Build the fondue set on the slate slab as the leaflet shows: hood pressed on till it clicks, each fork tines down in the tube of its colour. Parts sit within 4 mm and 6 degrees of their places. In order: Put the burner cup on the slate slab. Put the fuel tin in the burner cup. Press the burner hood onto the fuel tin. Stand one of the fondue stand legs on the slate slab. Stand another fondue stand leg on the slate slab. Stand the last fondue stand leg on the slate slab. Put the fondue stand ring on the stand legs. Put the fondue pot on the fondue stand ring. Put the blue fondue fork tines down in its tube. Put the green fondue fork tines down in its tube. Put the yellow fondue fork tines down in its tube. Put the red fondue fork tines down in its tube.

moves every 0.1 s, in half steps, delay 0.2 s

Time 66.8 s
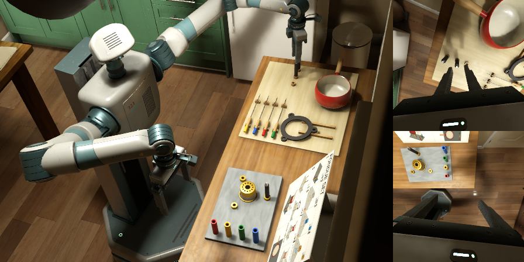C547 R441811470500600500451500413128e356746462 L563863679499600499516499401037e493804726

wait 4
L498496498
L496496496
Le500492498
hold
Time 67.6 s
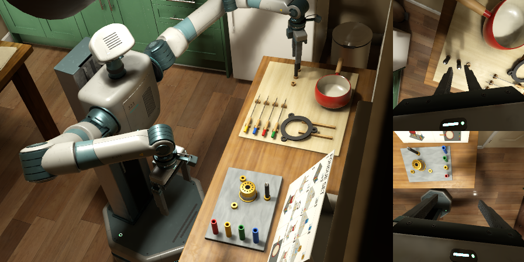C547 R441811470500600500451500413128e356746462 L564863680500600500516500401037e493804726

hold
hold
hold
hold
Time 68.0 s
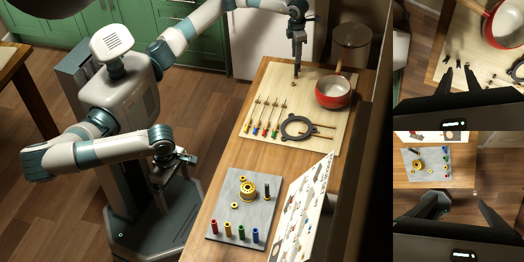C547 R441811470500600500451500413128e356746462 L563863680500600500516500401037e492803726

L498524498
L498548498
L498568500
L498568500
L498558500
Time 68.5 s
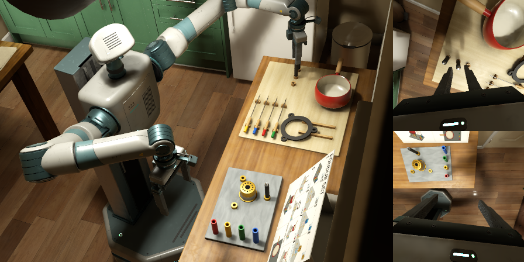C547 R441811470500600500451500413128e356746462 L563868679499600500516500401037e493805726

L496544500
L496526500
hold
hold
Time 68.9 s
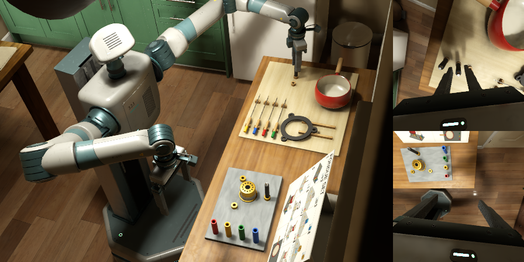C547 R441811470500600500451500413128e356746462 L564877679499600500516500401037e493807726

L498498500500500498464
hold
hold
hold
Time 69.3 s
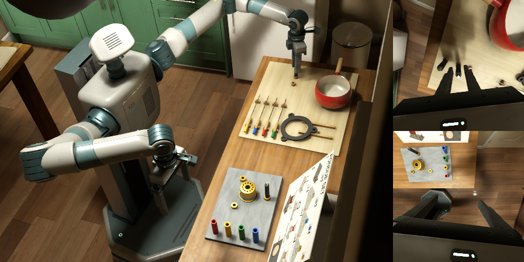C547 R441811470500600500451500413128e356746462 L563878679500600500516500401016e492807727

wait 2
L496476498
L494454492
L482438468
L471434440
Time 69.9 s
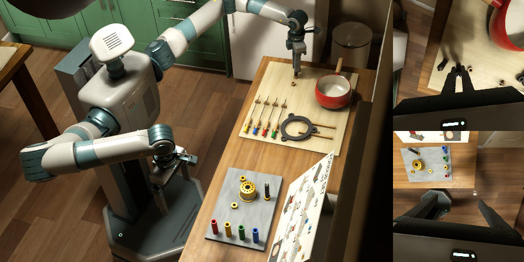C547 R441811470500600500451500413128e356746462 L563877679500600500516500401016e492807727

L455438410e520470476
L445442389
L439448375
L435454369
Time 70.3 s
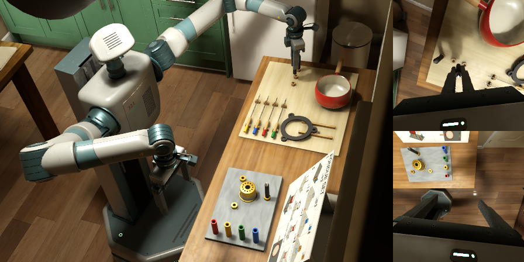C547 R441811470500600500451500413128e356746462 L559868670501600500516500401016e494803724

L433458365
L433462365e543464440
L433466365e547458428
L433468365e547456422
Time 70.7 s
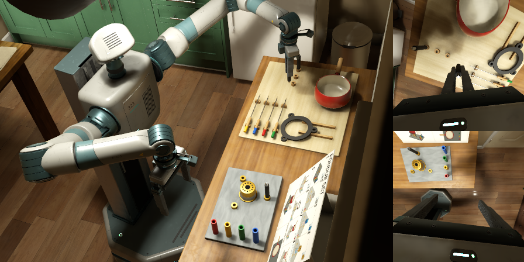C547 R441811470500600500451500413128e356746462 L550861650501600500516500401016e500798717

L433470365e547456416
L431472365e547458410
L431474365e547460400
L431476363e545460394
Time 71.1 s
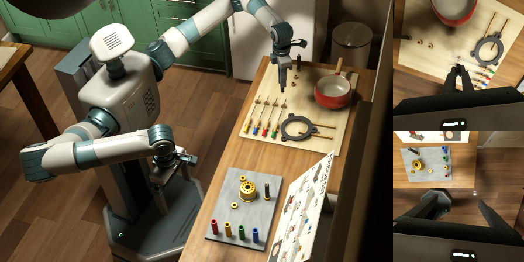C547 R441811470500600500451500413128e356746462 L540856629501600500516500401016e507791705

L431478363e541458386
L433480363e537460382
L433482365e533462376
L433484363e529464370
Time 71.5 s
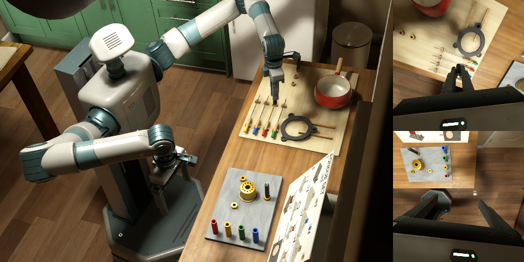C547 R441811470500600500451500413128e356746462 L530853608501600500516500401016e513785688

L431486363e523466366
L431486363e517470362
L433488363e511474360
L433490365e505478358
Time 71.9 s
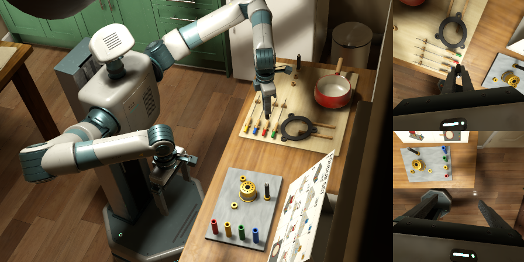C547 R441811470500600500451500413128e356746462 L520851586500600500516500401016e517779668

L433494363e499482356
L433496363e491486356
L433500363e485492354
L433504365e479496356
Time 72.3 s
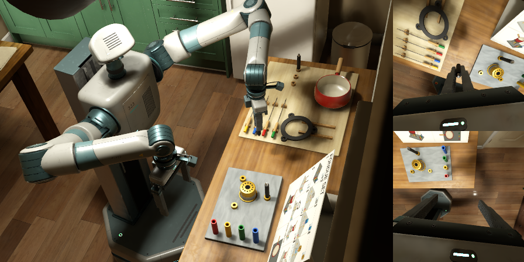C547 R441811470500600500451500413128e356746462 L510849564500600501516500401016e518775646

L431508365e473502356
L433512365e465504358
L433518367
L435524367
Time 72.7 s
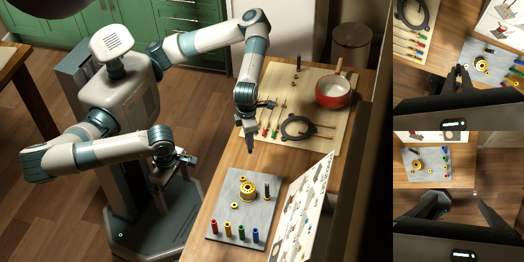C547 R441811470500600500451500413128e356746462 L500850543500600501516501401016e514774623

L435536371
L439548377
L447562394
L459572416
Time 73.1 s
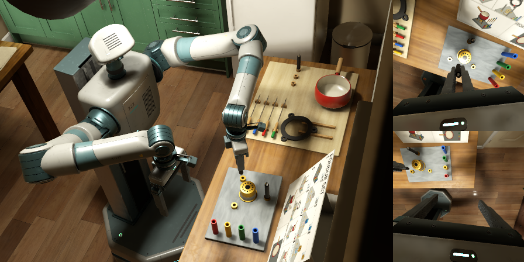C547 R441811470500600500451500413128e356746462 L490855522500600501516501401016e506778602

L472572446
L484564470
L494542488
L496522498
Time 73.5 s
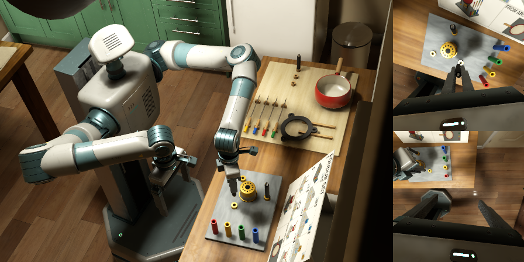C547 R441811469500600500451500413128e356746462 L483866508500600501516501401016e502785590

hold
hold
hold
hold
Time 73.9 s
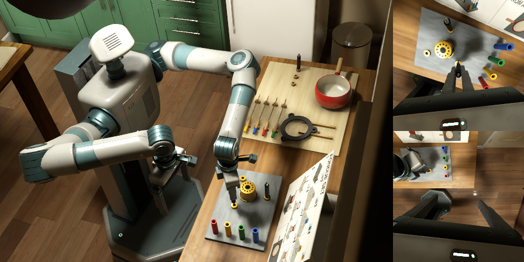C547 R441811470500600500451500413128e356746462 L483870507500600500516500401016e502787589

hold
L502498504
L502498506
hold
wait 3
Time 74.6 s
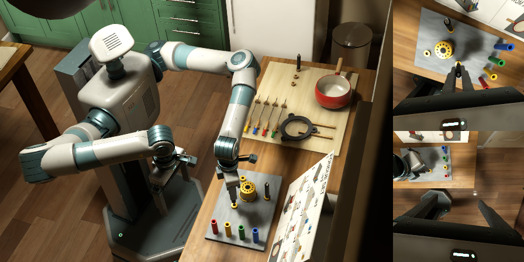C547 R441811470500600500451500413128e356746462 L483870508500600500516500401016e502787589

L500506504
L500514504
L500522504
L500522504
L500522504
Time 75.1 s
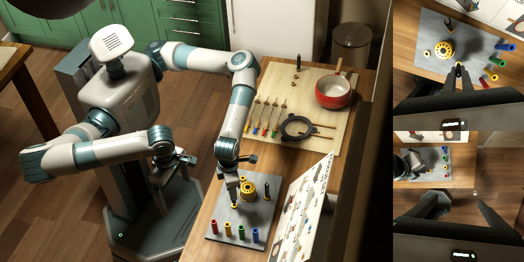C547 R441811470500600500451500413128e356746462 L483872508500600500516500401016e502788589

L500520504
L500516504
hold
hold
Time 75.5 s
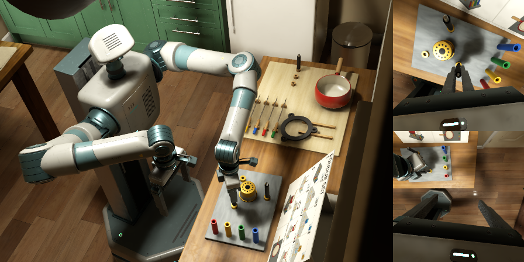C547 R441811470500600500451500413128e356746462 L483876508500600500516500401016e503790589

hold
L500498504500502500521
hold
hold
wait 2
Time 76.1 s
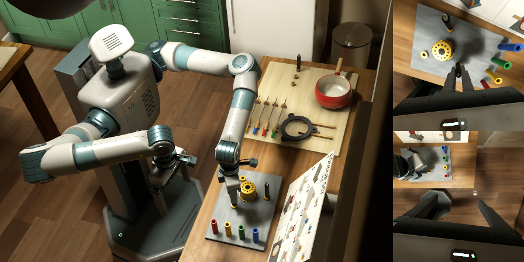C547 R441811470500600500451500413128e356746462 L483876508500600500515500401016e503791589

hold
hold
hold
hold
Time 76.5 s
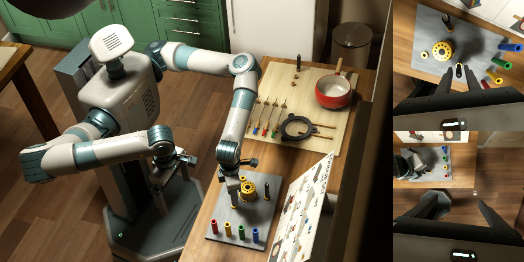C547 R441811470500600500451500413128e356746462 L483876508500600500515500401037e503791589

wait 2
L500472502
L500442502
L500404504
L504380514
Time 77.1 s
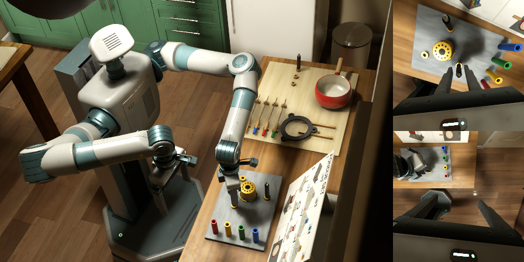C547 R441811470500600500451500413128e356746462 L483874508500600500515500401037e503789589

L514372538
L527378568
L543400598
L553422618
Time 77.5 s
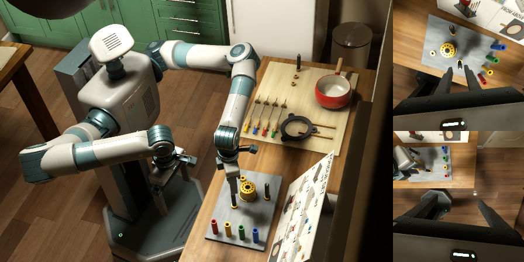C547 R441811470500600500451500413128e356746462 L485855512500600500515500401037e503779595

L559442633
L561456637
L563466641
L565474643
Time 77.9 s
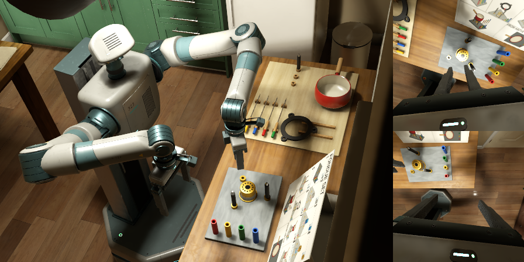C547 R441811470500600500451500413128e356746462 L494844531500600499515499401037e510772615

L565482645
L565488645e523502642
L565492647
L565494647
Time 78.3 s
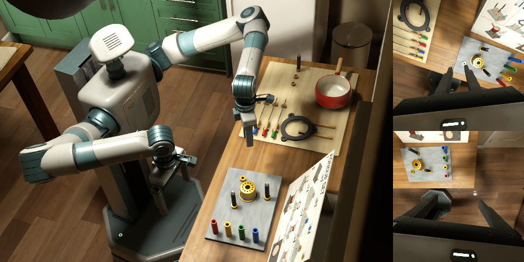C547 R441811470500600500451500413128e356746462 L504841552500600499515499401037e516772637

L565498645
L565500645
L565502645
L565504645
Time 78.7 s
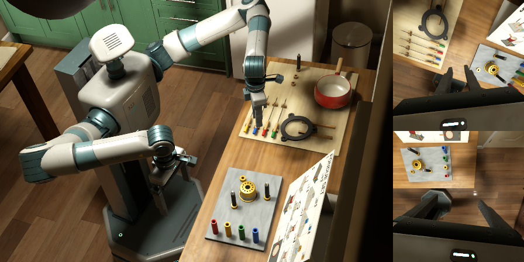C547 R441811470500600500451500413128e356746462 L514841575500600499515499401037e517774660

L565506645e481532628
L565510645e475534624
L563510643e469534622
L563512643
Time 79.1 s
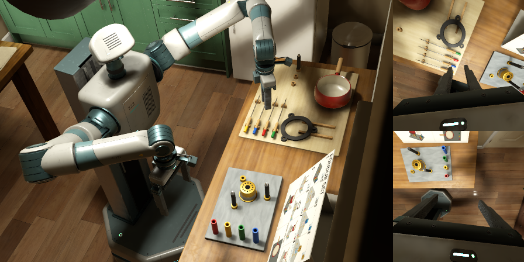C547 R441811470500600500451500413128e356746462 L525842597500600499515499401037e514780682

L563514643
L565516643
L565518643
L565518643
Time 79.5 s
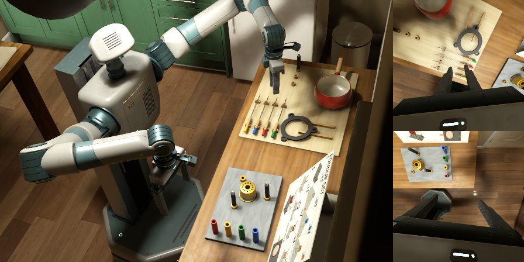C547 R441811470500600500451500413128e356746462 L535844619499600499515499401037e509787700

L563520643e457538578
L563520643
L563522641
L563524641
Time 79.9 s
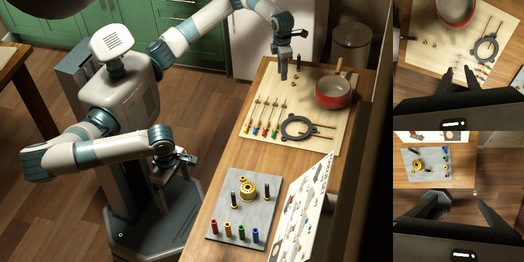C547 R441811470500600500451500413128e356746462 L545847641499600499515499401037e502793714

L563528641
L563530641
L563532639
L561534637e476518528
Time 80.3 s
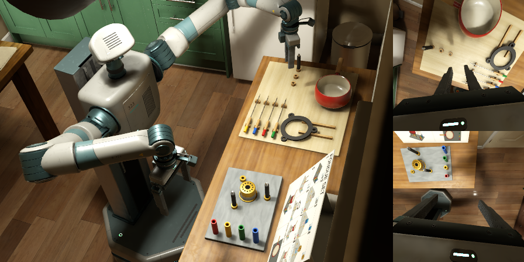C547 R441811470500600500451500413128e356746462 L555852663499600499515499401037e496799722

L557538627
L551542614
L539542588
L525540560
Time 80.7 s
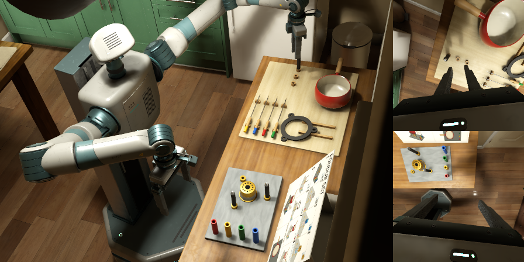C547 R441811470500600500451500413128e356746462 L565858684499600499515499401037e492803726

L514526534
hold
hold
L498498500
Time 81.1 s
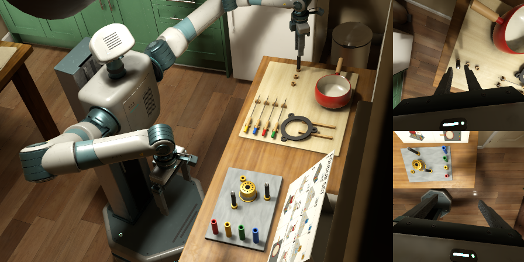C547 R441811470500600500451500413128e356746462 L568863692499600499515500401037e491804727

hold
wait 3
L496496496
L494496496
hold
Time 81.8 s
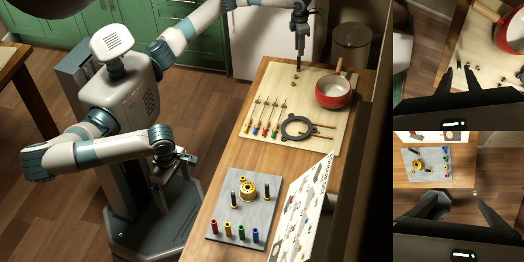C547 R441811470500600500451500413128e356746462 L568863692500600500515500401037e491804727

hold
hold
L498522498500498500500
L498548498
L496566498
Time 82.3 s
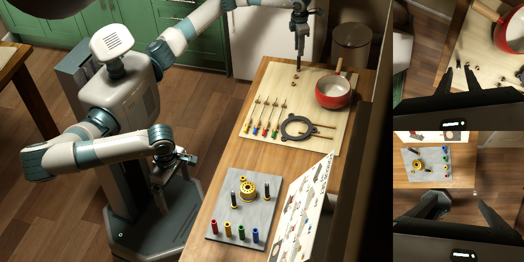C547 R441811470500600500451500413128e356746462 L568863691500600500515500401037e491805727

L496568498
L496558500
L498544500
L498526500
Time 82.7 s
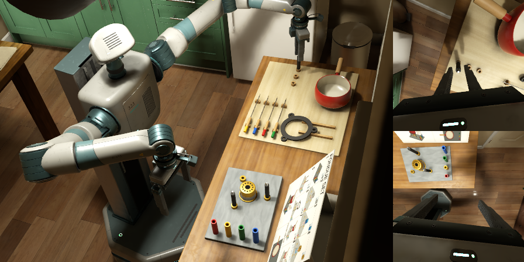C547 R441811470500600500451500413128e356746462 L568873691499600500516500401037e491807728

hold
hold
L496498500500500498464
hold
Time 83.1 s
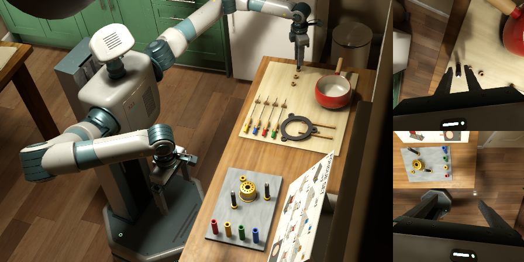C547 R441811470500600500451500413128e356746462 L568878691500600500516500401037e491808728

hold
hold
hold
hold
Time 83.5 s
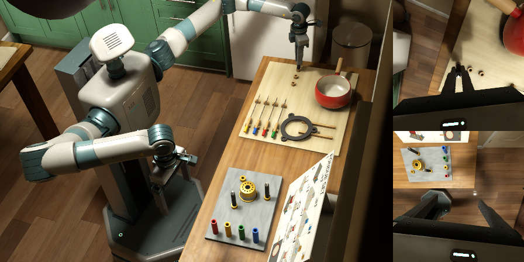C547 R441811470500600500451500413128e356746462 L568878691500600500516500401016e491808728

L498476498
L494456492
L484442468
L471442442
L455448410e512476486
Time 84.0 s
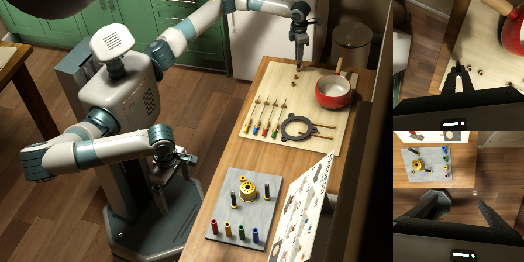C547 R441811470500600500451500413128e356746462 L567874690500600500516500401016e491807728

L443456389
L437464375
L433470369
L431478367
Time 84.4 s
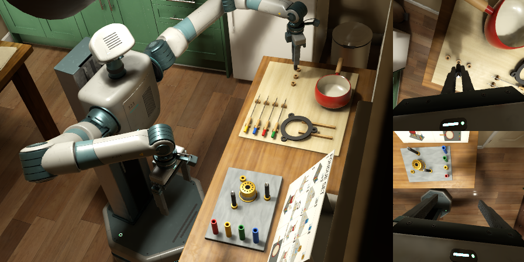C547 R441811470500600500451500413128e356746462 L560867675501600500516500401016e492804726

L429480367
L429484365
L429484365e545472442
L431486365e547466434
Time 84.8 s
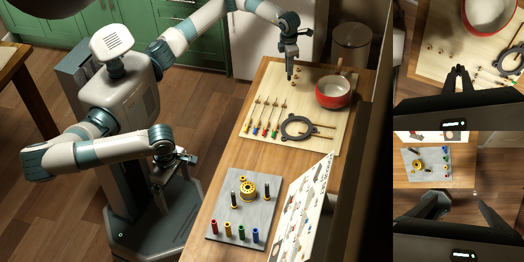C547 R441811470500600500451500413128e356746462 L550864654501600500516500401016e497801721

L431486365e549462426
L431490365
L429490365
L429494365
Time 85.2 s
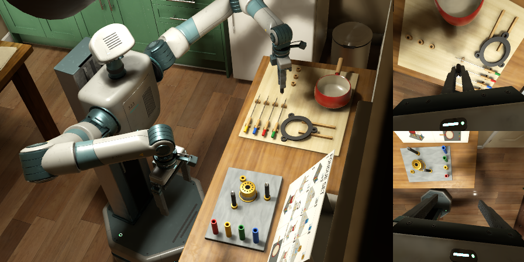C547 R441811470500600500451500413128e356746462 L540862633501600500516500401016e504796710

L431494367e549468398
L431494367e547466388
L431496367e543466384
L431496365
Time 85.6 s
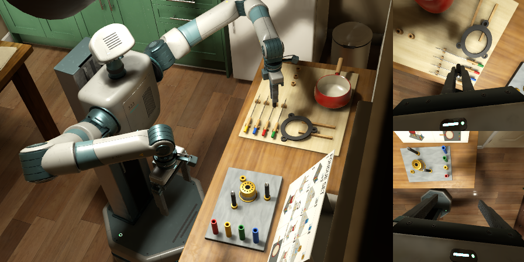C547 R441811470500600500451500413128e356746462 L530861612501600500516500401016e512791695

L431498365
L431500365
L431500367
L431502367e517480358
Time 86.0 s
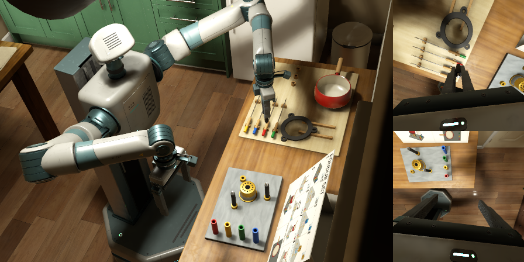C547 R441811470500600500451500413128e356746462 L519861591501600500516500401016e518787675

L431504367
L431506367
L431508367
L431510369
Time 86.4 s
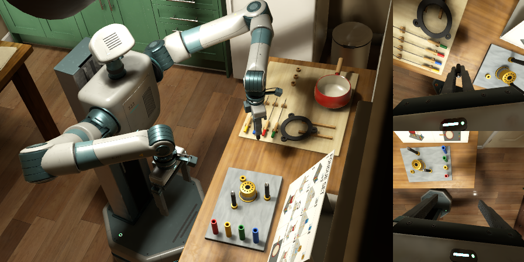C547 R441811470500600500451500413128e356746462 L509862570500600501516500401016e521784653

L433514371
L437518379
L445524393e477510380
L457528420
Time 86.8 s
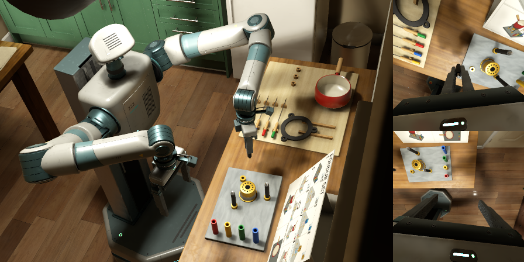C547 R441811470500600500451500413128e356746462 L499864549500600501516501401016e519784631

L470530446
L484524472
L492512488
hold
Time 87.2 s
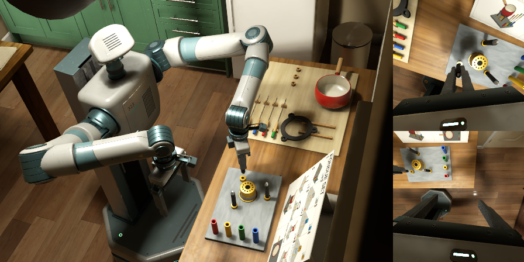C547 R441811470500600500451500413128e356746462 L493869538500600500516500401016e516786618

hold
L498498502
hold
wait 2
L500498504
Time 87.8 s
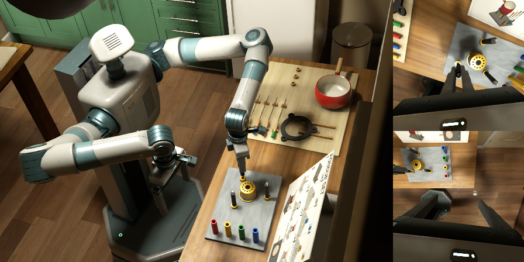C547 R441811470500600500451500413128e356746462 L493870537500600500516500401016e516786618

L502498506
hold
hold
L500498504
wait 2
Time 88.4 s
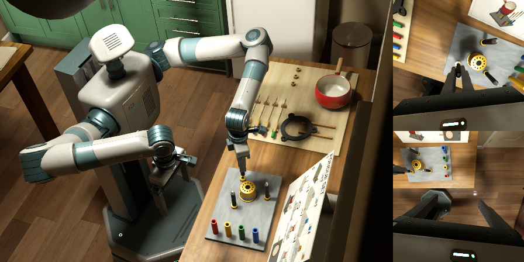C547 R441811470500600500451500413128e356746462 L493870538500600500516500401016e516786618

L498506504
L498516506
L498522506
L500522504
L500522504
L500522504
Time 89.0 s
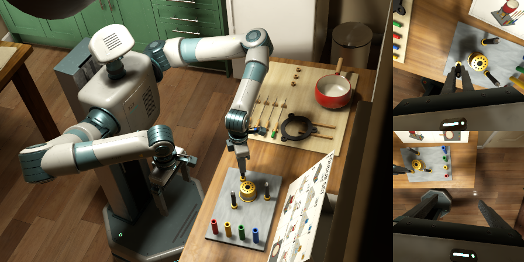C547 R441811470500600500451500413128e356746462 L493873538500600500516500401016e517788618

hold
hold
hold
hold
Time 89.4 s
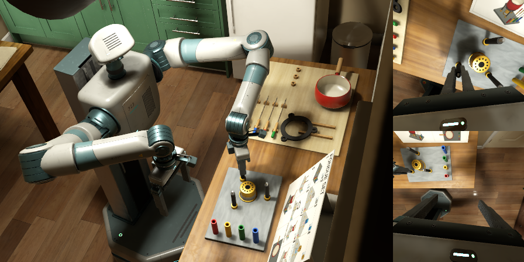C547 R441811470500600500451500413128e356746462 L493876538500600500516500401016e517790618

L500500502500500498521
hold
hold
hold
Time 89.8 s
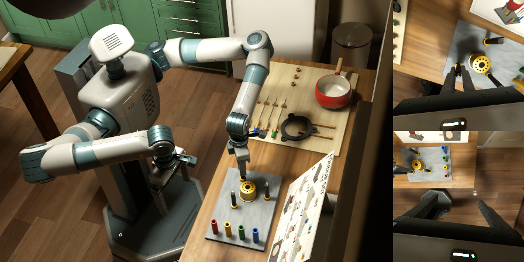C547 R441811470500600500451500413128e356746462 L493876538500600500516500401037e517790618

hold
hold
hold
L500474504
